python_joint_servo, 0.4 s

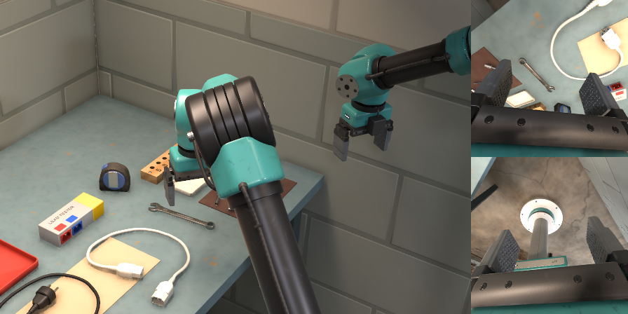R joints -14 27 102 -23 58 27, 601 -215 229, 0 0 -100, 0 -100 0, 94. L joints -16 40 92 -23 57 23, 662 146 171, -1 0 -100, 13 99 0, 94. Camera -441 638 1047, 74 -39 -55, -44 -90 4
right.servo_j([-0.237, 0.478, 1.775, -0.405, 1.013, 0.475])
right.gripper.move(0.094)
left.servo_j([-0.282, 0.694, 1.608, -0.403, 0.997, 0.406])
left.gripper.move(0.094)

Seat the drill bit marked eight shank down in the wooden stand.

right.servo_j([-0.237, 0.478, 1.775, -0.404, 1.013, 0.474])
left.servo_j([-0.324, 0.882, 1.205, -0.359, 1.200, 0.199])
